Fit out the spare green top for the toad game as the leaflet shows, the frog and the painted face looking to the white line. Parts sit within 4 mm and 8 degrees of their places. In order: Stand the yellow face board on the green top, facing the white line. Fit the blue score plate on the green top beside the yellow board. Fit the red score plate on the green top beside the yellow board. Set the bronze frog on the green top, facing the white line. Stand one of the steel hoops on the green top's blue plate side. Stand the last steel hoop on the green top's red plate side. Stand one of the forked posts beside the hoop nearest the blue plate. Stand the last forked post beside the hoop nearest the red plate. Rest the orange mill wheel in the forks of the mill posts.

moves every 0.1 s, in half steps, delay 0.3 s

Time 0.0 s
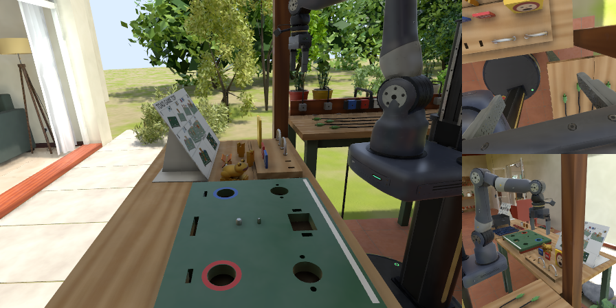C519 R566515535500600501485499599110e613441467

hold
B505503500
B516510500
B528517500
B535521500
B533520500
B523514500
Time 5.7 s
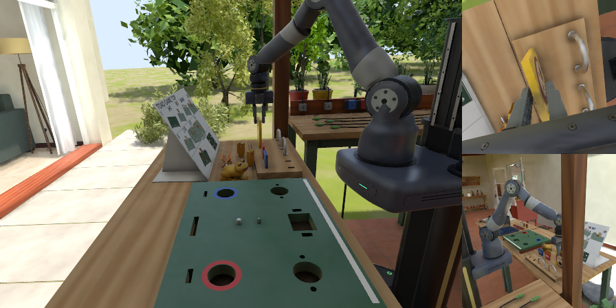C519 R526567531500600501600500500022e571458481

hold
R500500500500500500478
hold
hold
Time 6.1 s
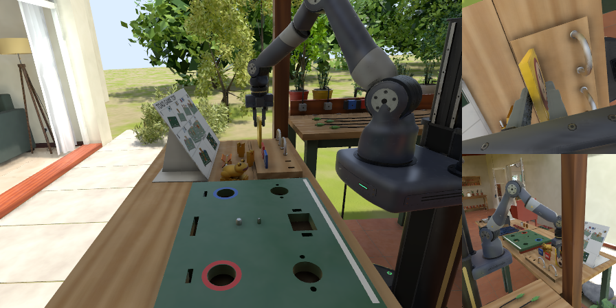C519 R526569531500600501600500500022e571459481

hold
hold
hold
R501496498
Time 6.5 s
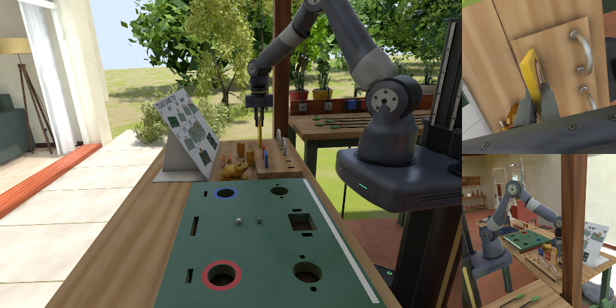C519 R526569532500600501600500500009e571459481

R501484498
R501466498
R498438492
R494418478
R485418454
R479432430
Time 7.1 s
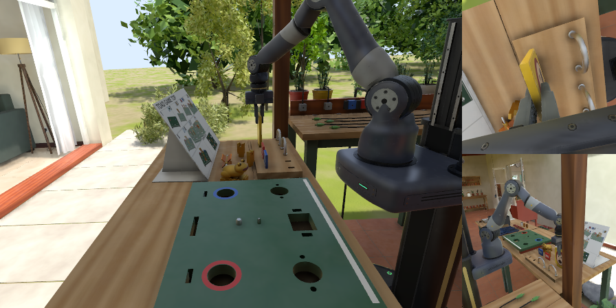C519 R526562531500600501600500500009e573456478

R474454410
R472472402
R469486398
R469494398
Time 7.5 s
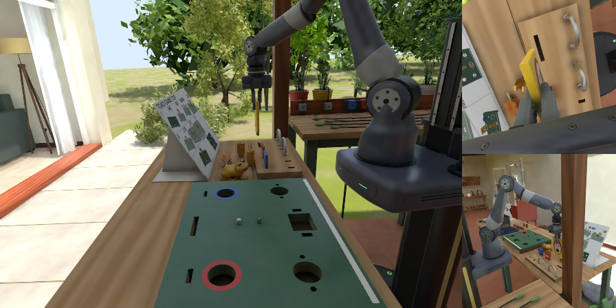C519 R521547517500600501600500500009e577449467

R470498397
R470500397
R469500398
R467500397
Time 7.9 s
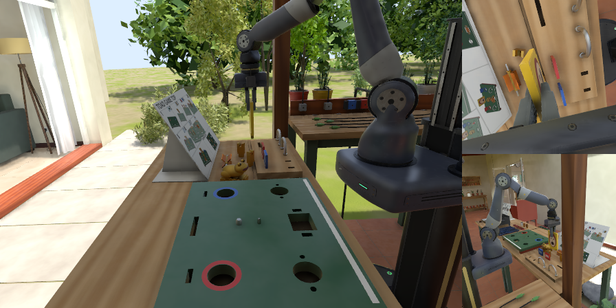C519 R514545494500600501600500500009e578446457

R467498397
R469498398
R470498397
R469498398
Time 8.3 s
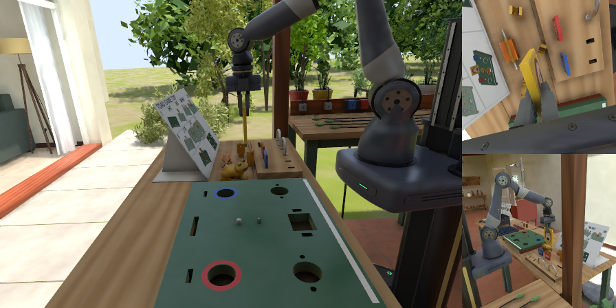C519 R506545472500600501600500500009e576446449

R467498397
R469500398
R469500398
R469500398
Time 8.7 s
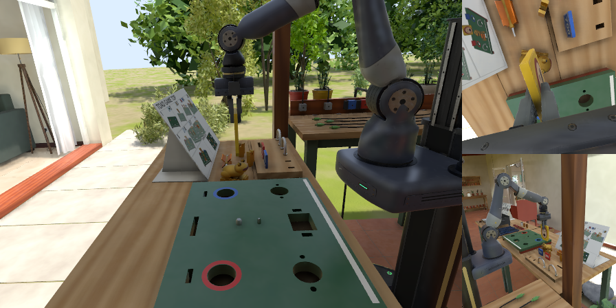C519 R500545452500600501600500500009e574446444

R469500398
R469498398
R469498398
R471500399500500500500
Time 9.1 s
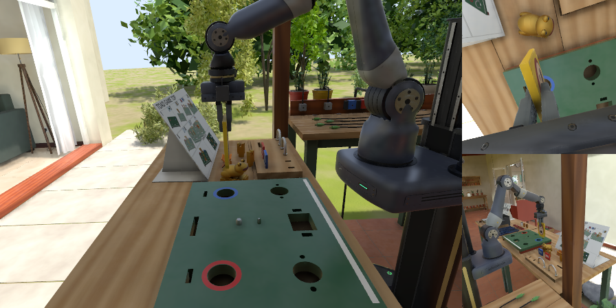C519 R492545427500600501600500500009e567449434

R469500398
R468502400
R468508400
R472516402
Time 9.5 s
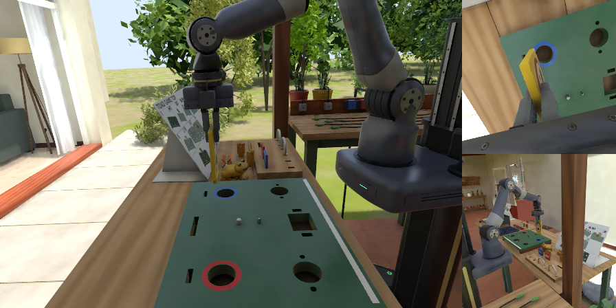C519 R484545404500600501600500500009e559455425

R477530417
R481542438
R490544466
R498534492
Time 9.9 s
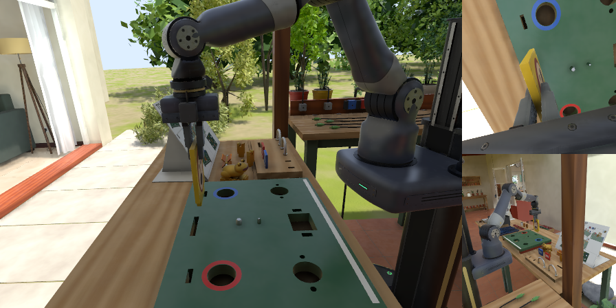C519 R477549384500600501600500500009e551464414

R502516501
hold
hold
hold
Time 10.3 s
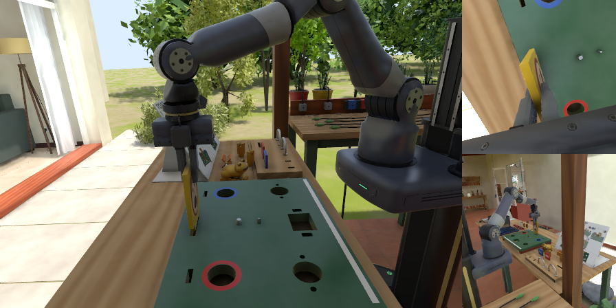C519 R476557379500600501600500500009e548469411

R502498504
R501498505
R501496505
hold
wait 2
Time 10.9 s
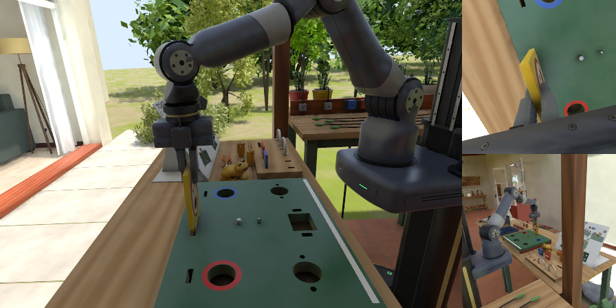C519 R475557379500600501600500500009e548469411

R502502501
R501506498
R501508498499500502500
R500506500
R501506503
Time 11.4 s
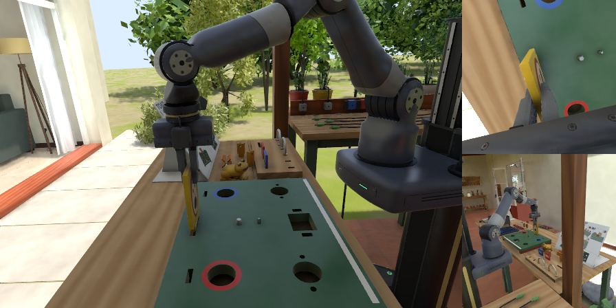C519 R475558379500600501600500500009e547469411

R502508504
R503512502
R502516501
R502514501
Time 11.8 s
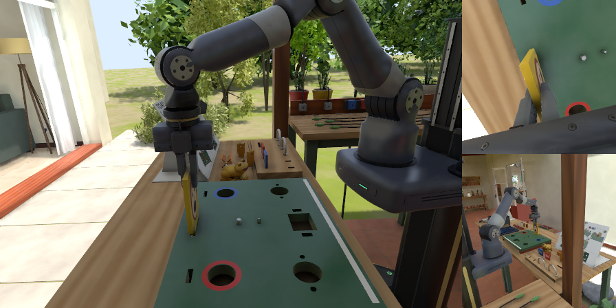C519 R475560379499600501600501500009e547469411

R502510501
R502504501
hold
hold
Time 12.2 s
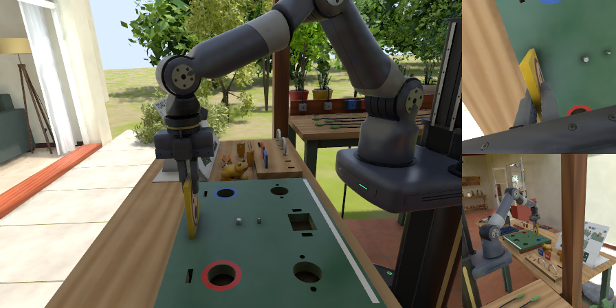C519 R475563379499600500600501500009e546470410

R501502503500500500513
hold
hold
hold
R503490502
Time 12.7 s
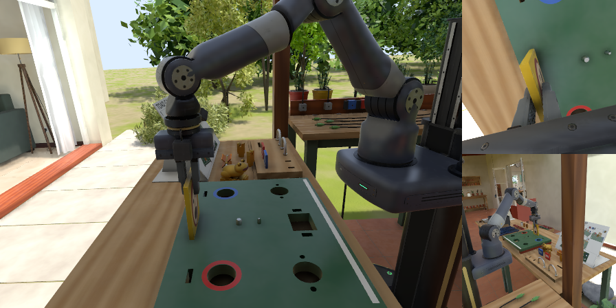C519 R475564379500600500600500500022e546471410

R502476501
R502458501
R503442502
R509442517
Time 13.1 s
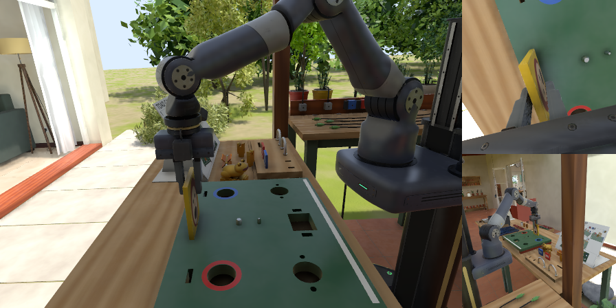C519 R475562379499600500600501500022e546470411

R521454540
R534474564
R543488581
R548500593500500500503
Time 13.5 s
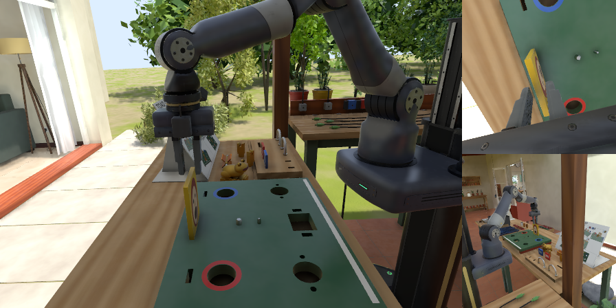C519 R477551383499600500600501500022e551464414

R550508597
R551512595
R549512594
R548514593
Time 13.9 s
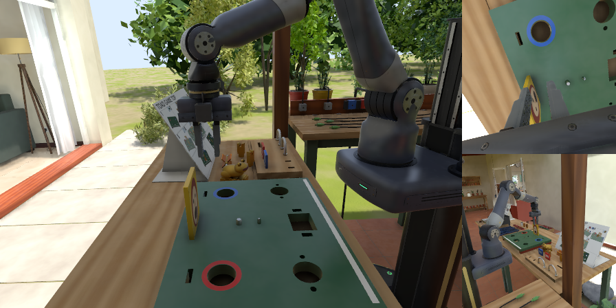C519 R487550401499600500600501500025e560455424

R549514594
R549514594
R549514594
R549514594501500498503
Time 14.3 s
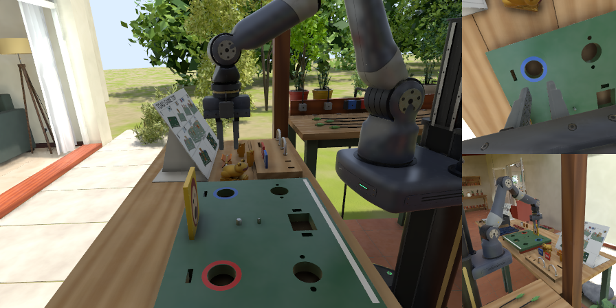C519 R498554422499600500600501500025e568449432

R549514594
R549514591
R549516591500500500500
R549518591
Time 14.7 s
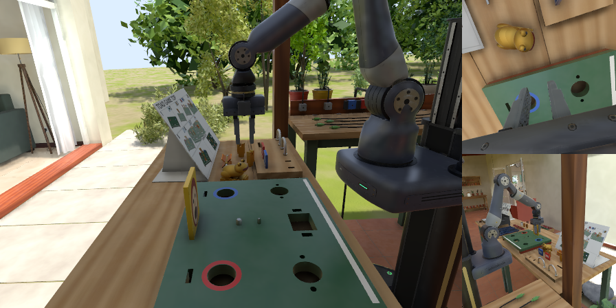C519 R509557442500600500600500500028e575446440

R546522592
R543530585
R538540573
R528542551
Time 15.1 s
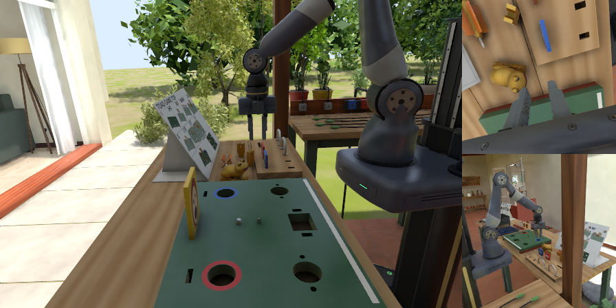C519 R520561462500600500600500500028e579444447

R514538524
R503526506
hold
hold
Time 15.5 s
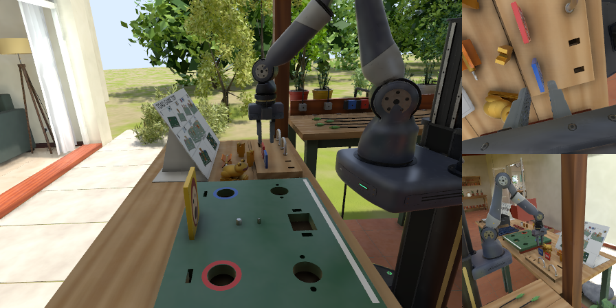C519 R526569473500600500600500500028e577446452

hold
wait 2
R501500498
hold
R500500500
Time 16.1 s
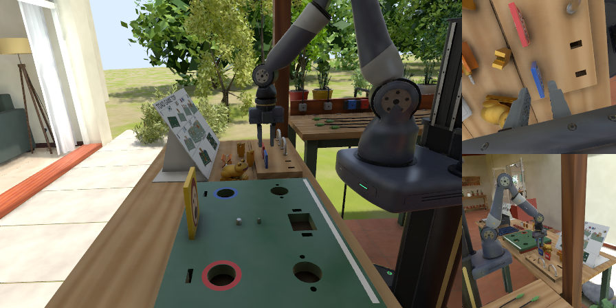C519 R526572473500600500600500500028e574447453

R500500500
hold
R500502500
R500508500
R500516500500500500496
R500532500
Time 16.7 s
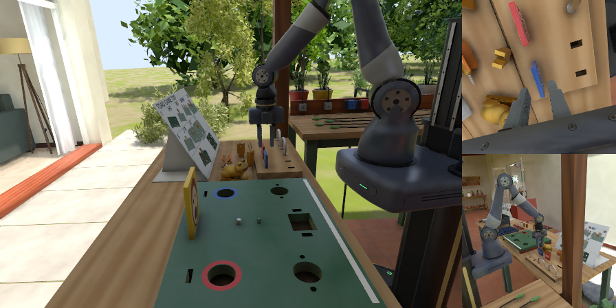C519 R526572473500600500600500500028e574447453

R500546500499502502495
R500544500
R500532500500500500500
R500518500
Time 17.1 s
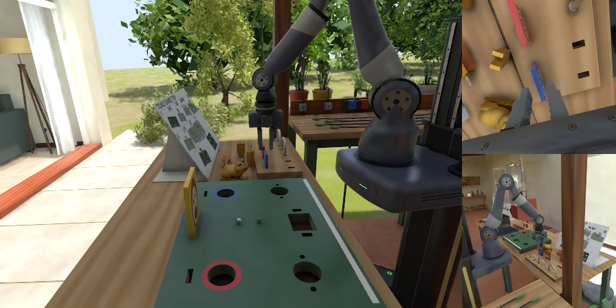C519 R525577473500600500600500500020e569450455

R500508500
R503502499
hold
hold
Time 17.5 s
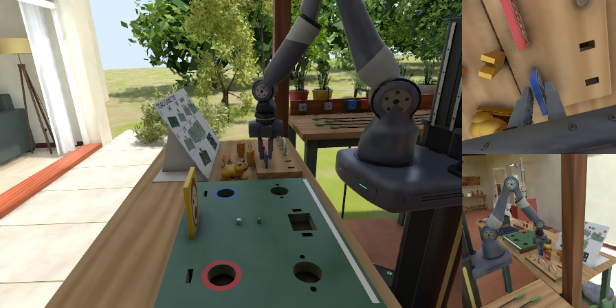C519 R525583473500600500600500500020e565452457

R500500500500500500480
hold
hold
hold
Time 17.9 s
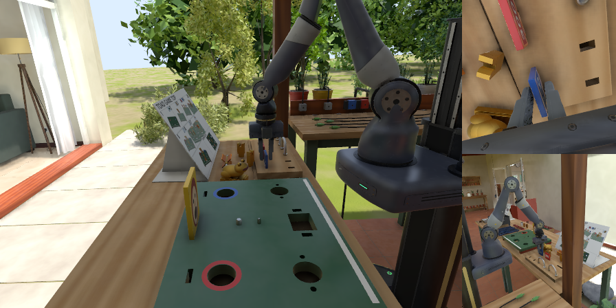C519 R526584473500600500600500500020e565452457

hold
hold
hold
hold
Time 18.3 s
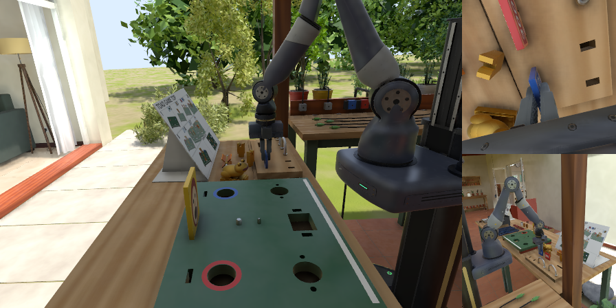C519 R525584473500600500600500500007e565452457

R500496500
R500484500
R501470498
R498458487
R491452472
R481454442
R475464416
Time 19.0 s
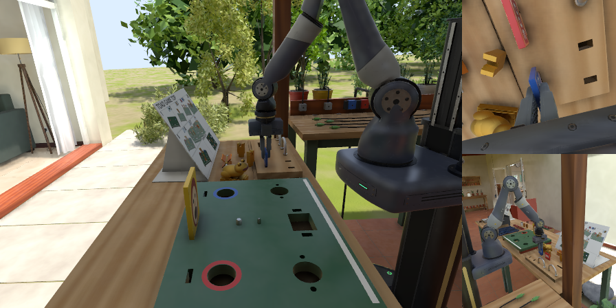C519 R525579472500600500600500500007e569450454

R472474405
R469480403
R465484401
R461488405
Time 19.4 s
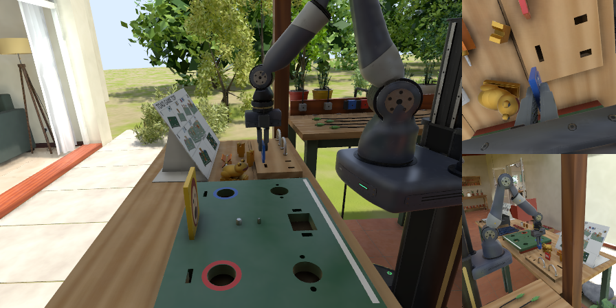C519 R521570458500600501600500500007e573447445

R446488415
R429488424
R418490438
R413492447
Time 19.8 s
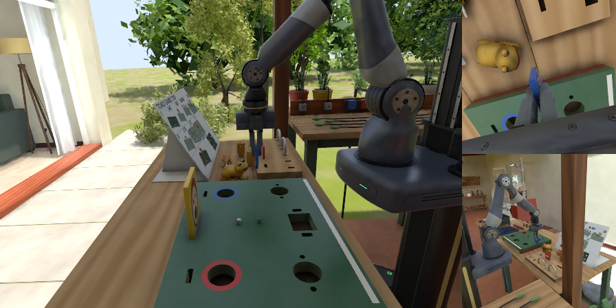C519 R512567437500600500600500500007e569448437

R409494449
R414500449
R426514456
R440526467
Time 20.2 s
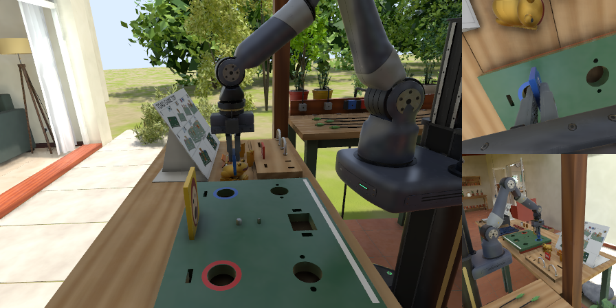C519 R493565424500600500600500500007e557455432

R468530484
R491528495
R502516501
hold
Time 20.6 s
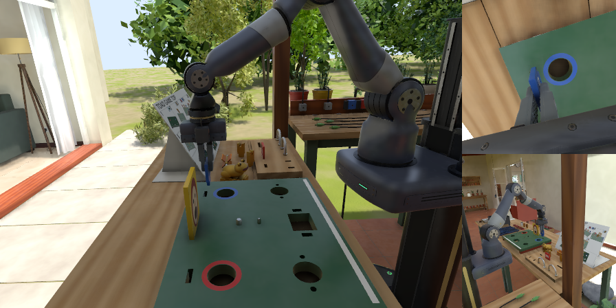C519 R478569415500600500600500500007e547464427

hold
hold
hold
hold
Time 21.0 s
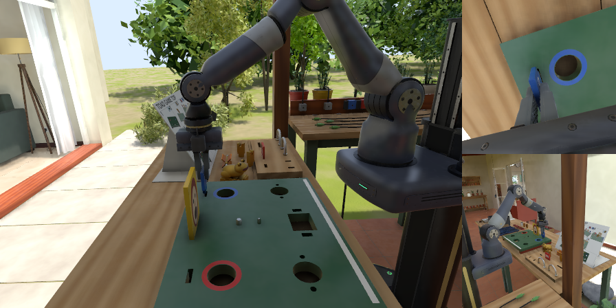C519 R478572415500600500600500500007e546465427

R503498502
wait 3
R502502501
R501506503499498502500
R501508503
R502506501
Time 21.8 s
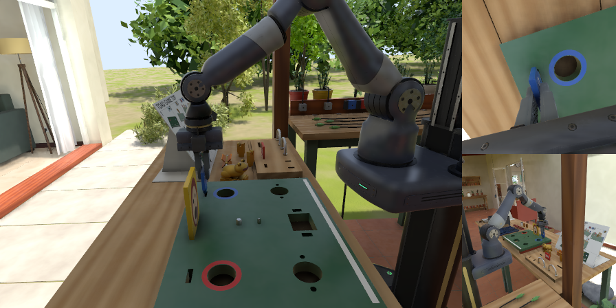C519 R478572415500600500600500500007e546465427

R502508501
R502510501
R502512501
R502514501
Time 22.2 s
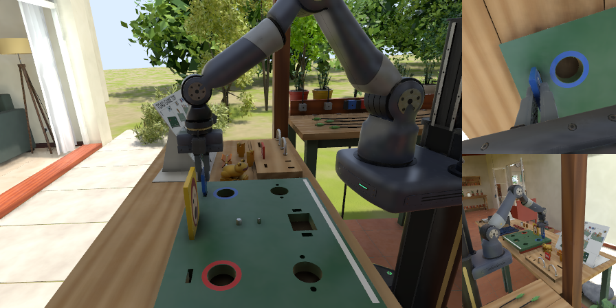C519 R478574415499600499600501500007e545466427

R502514501
R502512501
hold
hold
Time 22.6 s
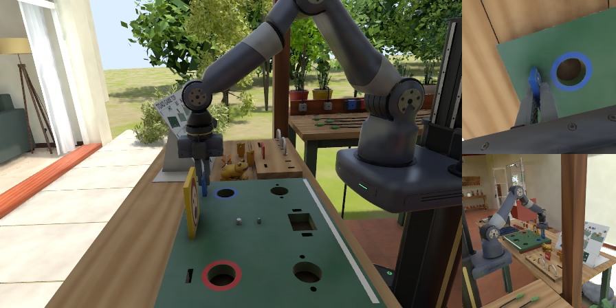C519 R478577415499600499600501500007e544467427

R502502501500500500513
hold
hold
hold
